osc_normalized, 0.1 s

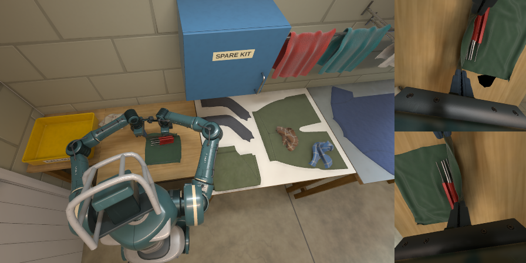R 503 -72 78, 1 5 -100, 100 5 1, 2. L 501 62 88, 1 -9 -100, -100 -4 -1, 2. Base. Camera -56 -201 1080, 49 -6 -87, -9 -100 2

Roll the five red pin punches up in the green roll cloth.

[-0.038, 0.002, -0.016, -0.010, -0.116, -0.003, 1.00, -0.037, 0.000, -0.009, -0.002, -0.116, -0.001, 1.00, 0.000, 0.000, 0.000]
